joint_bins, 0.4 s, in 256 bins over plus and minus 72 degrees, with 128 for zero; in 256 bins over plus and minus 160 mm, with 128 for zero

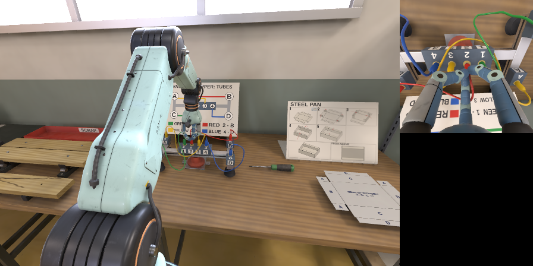R joints 1 41 76 3 57 -62, 604 0 145, 2 4 -100, 51 86 5, 1, tips 0 -3 143, 11 5 146, -10 3 146. Torso joints 316. Base. Camera -146 -159 578, 87 14 -47, 14 -99 -3

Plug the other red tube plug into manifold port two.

128 129 128 128 127 128 63 128 130 126 126 126 125 130 126 125 128 128 128 128
